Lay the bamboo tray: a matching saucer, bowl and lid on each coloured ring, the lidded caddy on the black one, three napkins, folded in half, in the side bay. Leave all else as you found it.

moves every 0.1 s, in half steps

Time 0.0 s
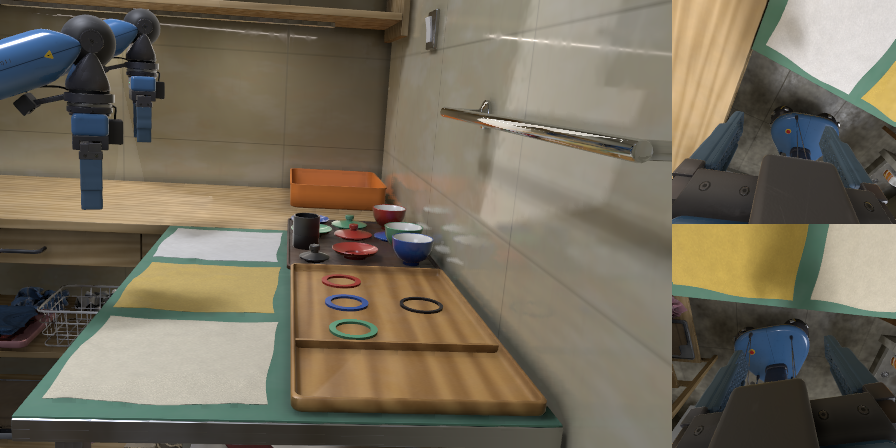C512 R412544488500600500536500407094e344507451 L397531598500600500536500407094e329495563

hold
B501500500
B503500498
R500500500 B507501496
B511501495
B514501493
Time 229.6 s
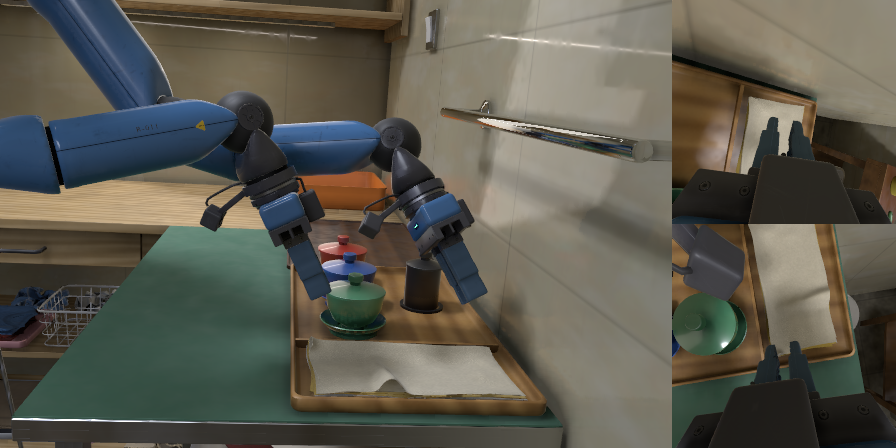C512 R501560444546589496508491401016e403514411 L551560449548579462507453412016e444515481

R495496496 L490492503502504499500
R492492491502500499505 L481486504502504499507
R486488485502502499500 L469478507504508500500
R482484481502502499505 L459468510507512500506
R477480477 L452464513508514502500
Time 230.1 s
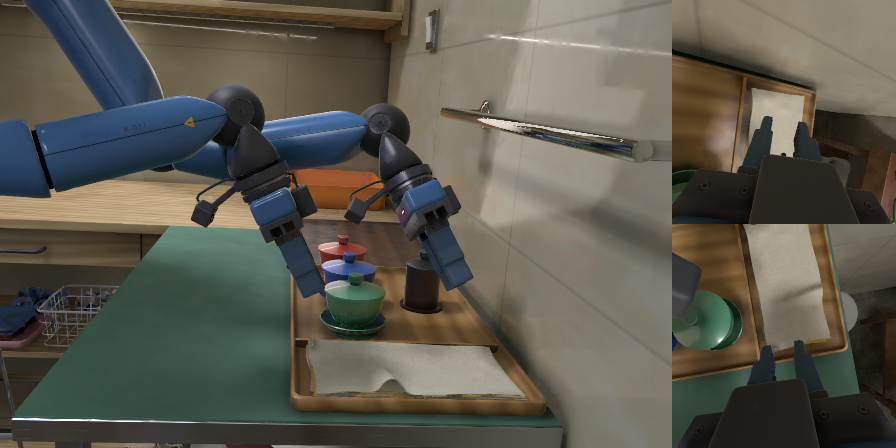C512 R498558441546589497507493401026e400517409 L545556450546580462501456410029e439518482

R475478473503502501505 L445460514508514502507
R473478470 L439464518508514502500
R469476467503502501507 L435468520511514503507
R467478464 L428476527512508504500
R466480462503500501508 L423482534512502504506
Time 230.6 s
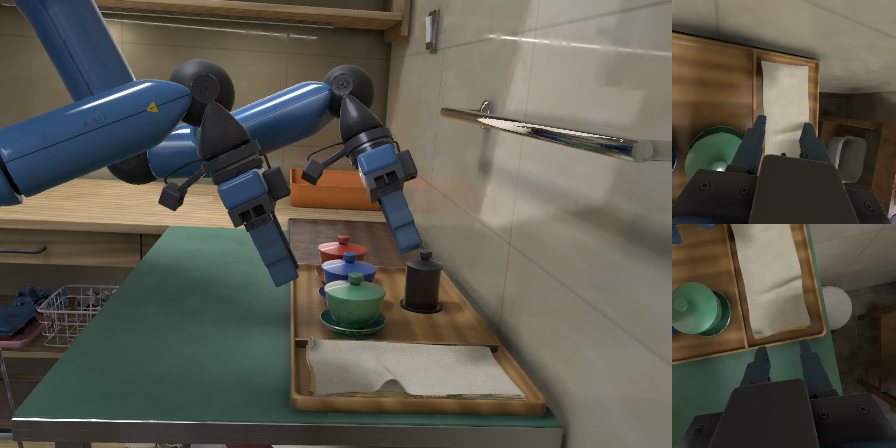C512 R490551432546589498506495400038e393522403 L528546456540584465491465407043e429524484

R463482461503498501500 L416488539513500506500
R461486458503496501508 L413492542513500506507
R460488456501494502500 L413496542513498506500
R461490458500494500508 L413496542515498505507
R459490459502496499500 L413496542515498505500
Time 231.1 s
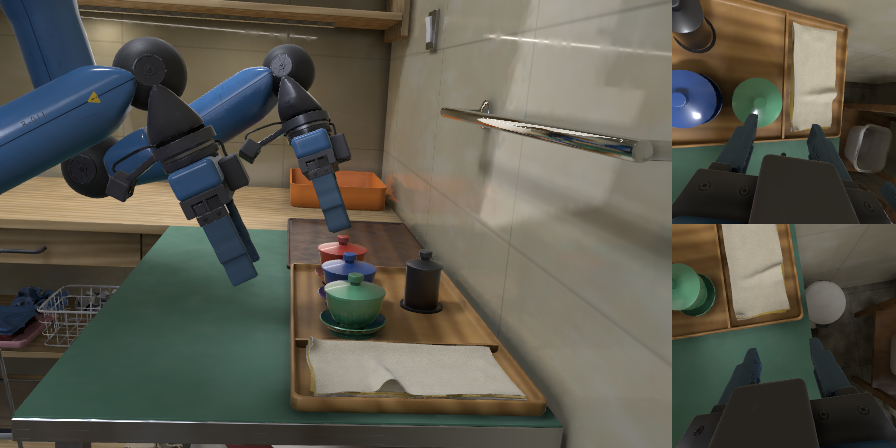C512 R479547421546589502510497401062e383527397 L504544468537590476494477403063e413530486

R458490457503496501508 L413496542513498506507
R461490458501494502500 L413496542513498506500
R463492461501496502505 L415496541513498506505
R468494466503496501500 L423496539512498504500
R472494472502496499504 L431496536512498504504
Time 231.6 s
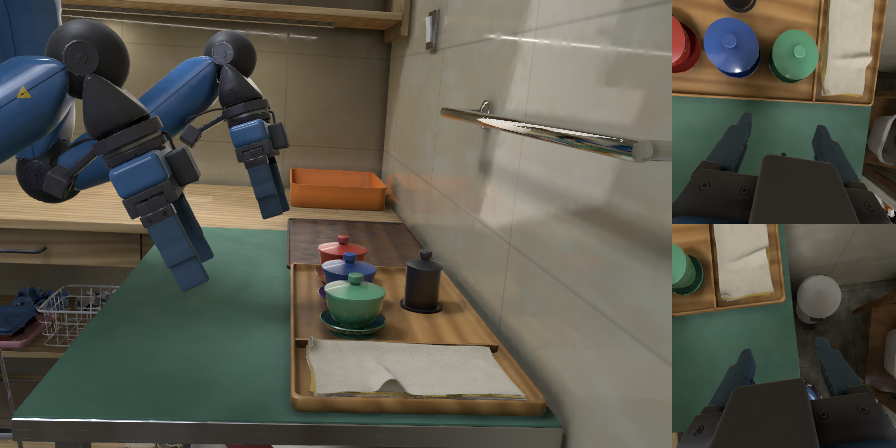C512 R469545410545589506515500401075e373531391 L481542479534593488496488401075e396533488

R477494477500498500500 L440496529510500506500
R482496481 L453498523508500505500
R488496484500498500500 L468498517505500501500
R492498491 L478500511504498502500
R495500496
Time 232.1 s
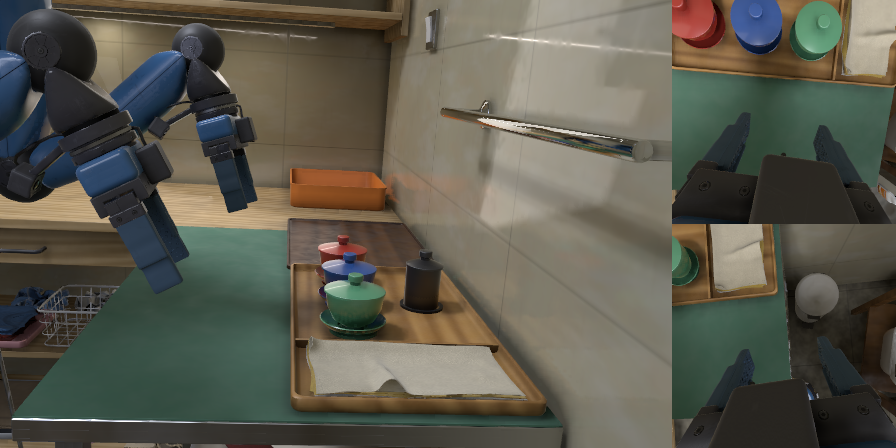C512 R464544405545589507516500401079e369532389 L469542485531595494497495400079e387533488

L498500501
hold
hold
hold
R500498500
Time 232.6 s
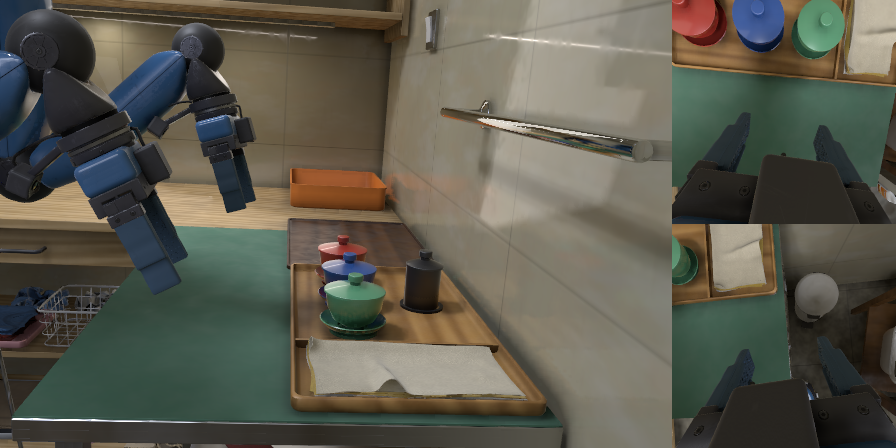C512 R464544405545589507516500401079e369532389 L469542485531595494498495400079e387533488

hold
hold
hold
hold
hold
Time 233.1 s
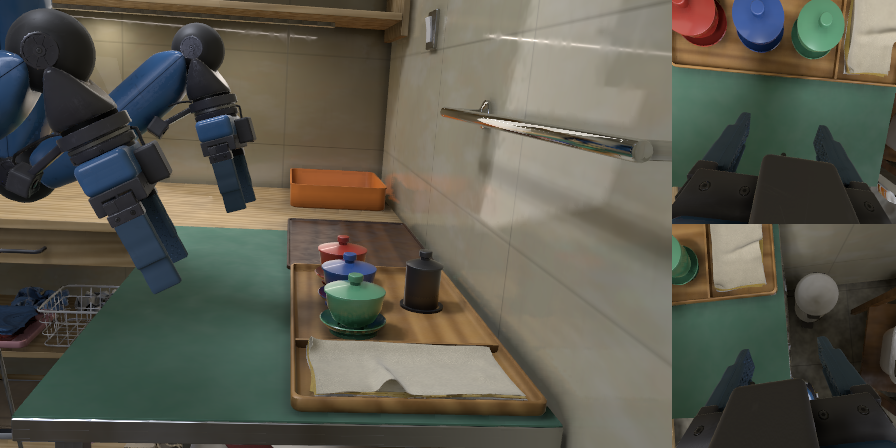C512 R464544405545589507516500401079e369532389 L469542485531595494497495400079e387533488

hold
hold
hold
hold
hold
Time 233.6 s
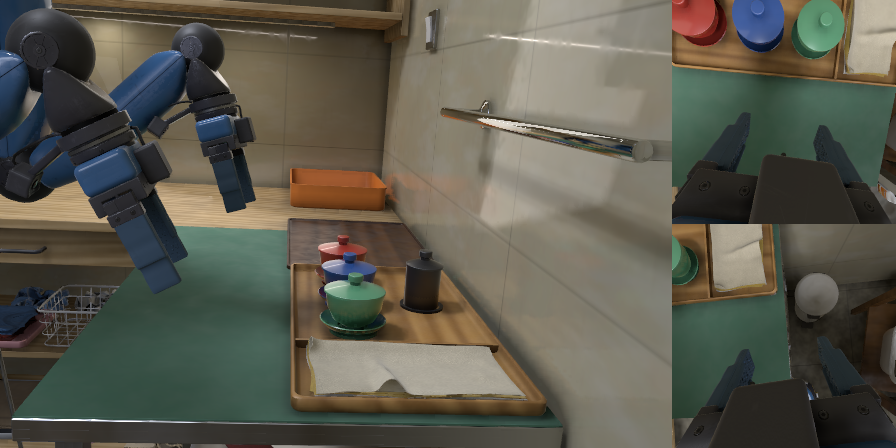C512 R464544405545589507516500401079e369532389 L469542485531595494497495400079e387533488

done
